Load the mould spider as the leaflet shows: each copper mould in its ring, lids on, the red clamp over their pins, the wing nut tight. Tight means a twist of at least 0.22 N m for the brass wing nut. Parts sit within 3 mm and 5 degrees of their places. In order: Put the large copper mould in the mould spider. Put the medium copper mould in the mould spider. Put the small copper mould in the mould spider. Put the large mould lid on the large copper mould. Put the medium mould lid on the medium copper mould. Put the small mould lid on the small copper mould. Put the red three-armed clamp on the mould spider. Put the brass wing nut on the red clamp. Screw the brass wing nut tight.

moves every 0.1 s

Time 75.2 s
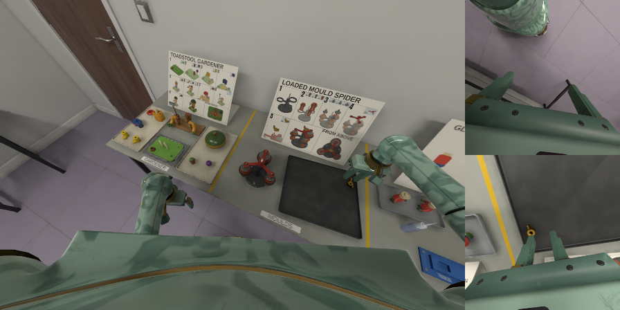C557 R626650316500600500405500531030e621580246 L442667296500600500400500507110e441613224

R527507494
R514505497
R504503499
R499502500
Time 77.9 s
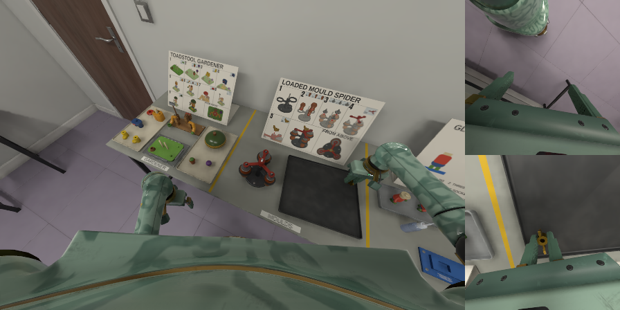C557 R626656316500600501403500524019e619584246 L442667296500600500400500507110e441613224

R460474507500485500500
R458474507500482500500
R459475506499481501500
R461477506499481501500
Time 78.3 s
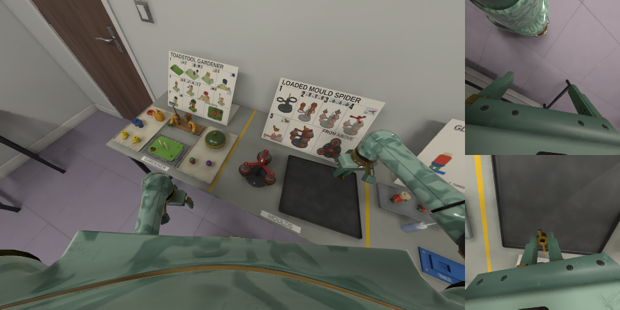C557 R609646319500600500400500498019e619582248 L442667296500600500400500507110e441613224

R463478505500482500500
R464478505500482500500
R466479504500481501500
R466480504500481501500
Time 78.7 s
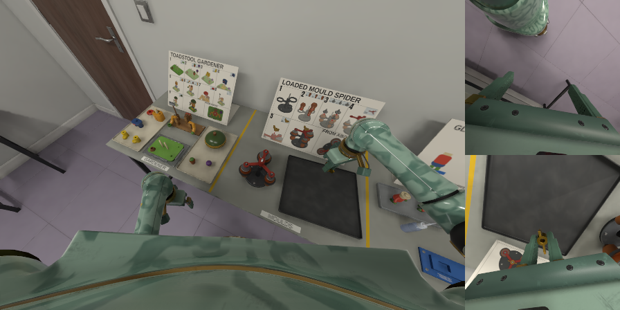C557 R594637322500600501404500471019e618582252 L442667296500600500400500507110e441613224

R467480503500481500500
R468480503499481500500
R467480503499481500500e489502517
R467481503500482500500
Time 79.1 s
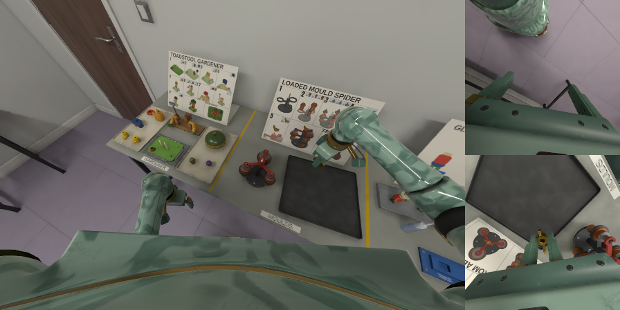C557 R580628323500600500416500445019e615582259 L442667296500600500400500507110e441613224

R467482503500482500500
R467482503500482500500
R466482502500481500500
R465482502500481500500
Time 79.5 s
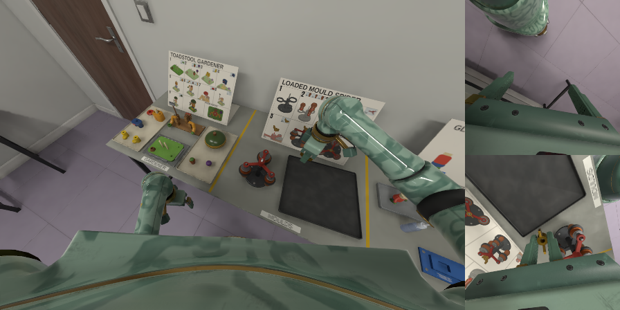C557 R566621325500600500434500425019e610581268 L442667296500600500400500507110e441613223

R464484502500482500500
R462485502500482501500e479499523
R459488503500482501500e475501523
R456492504500482500500e470501524
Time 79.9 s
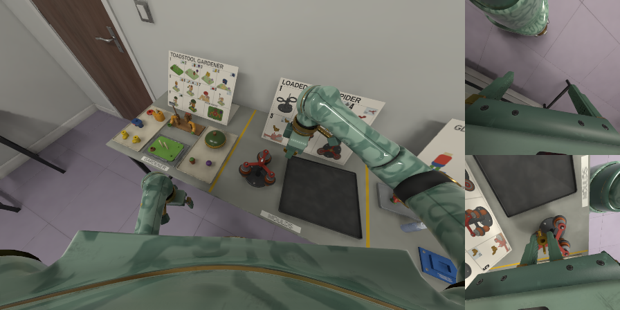C557 R549615326500600500457500410019e602579278 L442667296500600500400500507110e441613224

R453499505500482500500e465504521
R453506505500483500500e461510516
R464514505501487500500
R477520504501490501500
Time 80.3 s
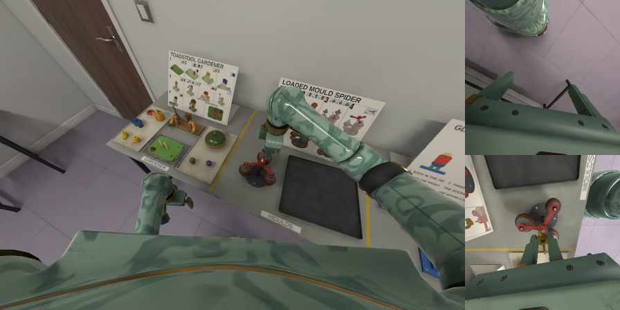C557 R532619329500600499478499402019e587583285 L442667296500600500400500507110e441613223

R490518502
R498514500
R501508500
R501503500
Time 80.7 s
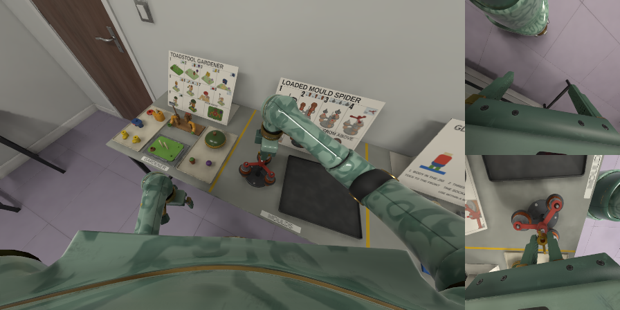C557 R530624329499600500481500402019e583587283 L442667296500600500400500507110e441613223

hold
hold
hold
R501504499499500499500
R502509498499500498500
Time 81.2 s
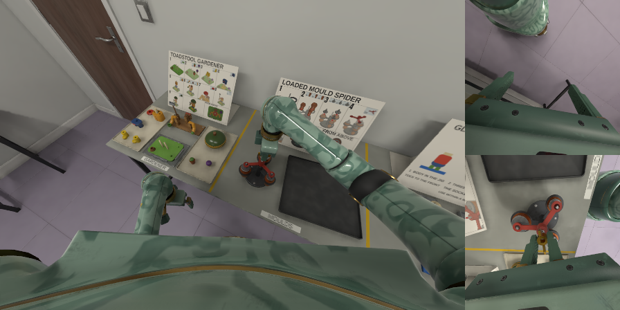C557 R531626329500600499481499402019e583588282 L442667296500600500400500507110e441613223

R501509499
R500506500
R499504501
R498505501
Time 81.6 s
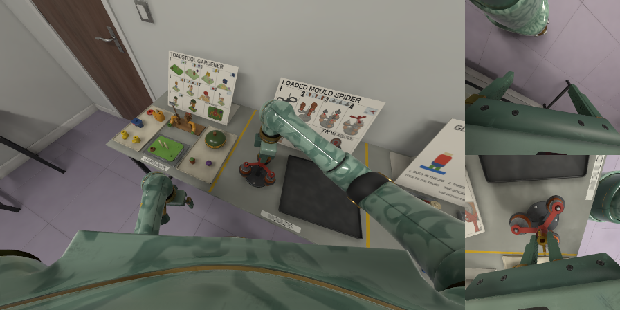C557 R531629329501600499481499402019e582589281 L442667296500600500400500507110e441613223

R499506500
R500506499
hold
hold
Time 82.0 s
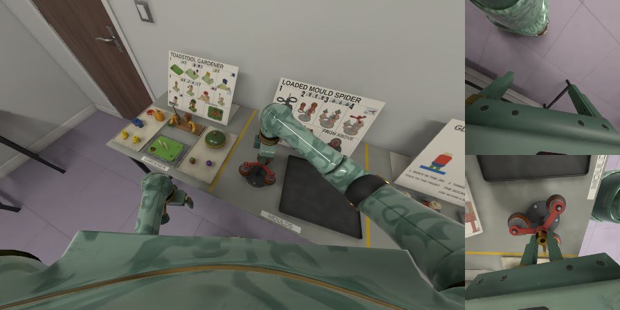C557 R531631329501600499481499402019e581590280 L442667296500600500400500507110e441613223

hold
R501500499500507500500
R501501499500521500500
R501502499499535500500
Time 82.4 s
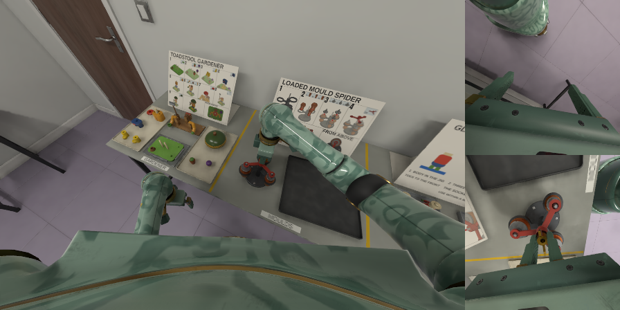C557 R531631329501600499462499408019e581590281 L442667296500600500400500507110e441613224

R501502498499544500500
R501501498499549500500
R500501498499550500500
R500501498499547501500
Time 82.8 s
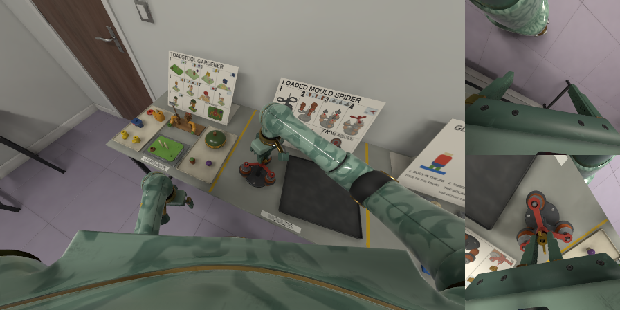C557 R531631329500600499411500454019e583588282 L442667296500600500400500507110e441613223

R500501498499541501500
R500501497499529500500
R500501497499514500500
hold
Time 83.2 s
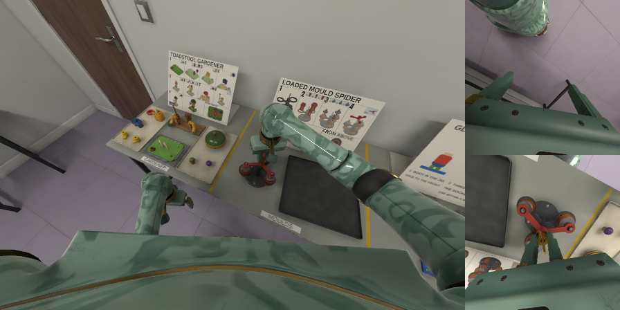C557 R531631329500600499401500486019e584587282 L442667295500600500400500507110e441613223

hold
R500501498499501501533
R500500499e498503498
R501499500500500500500
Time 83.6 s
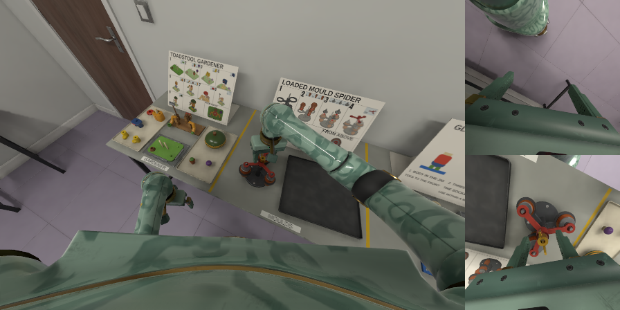C557 R531631329499600499401499487052e584588282 L442667296500600500400500507110e441613224

R501499501
R504499503
R507498506
R507499513501498500500
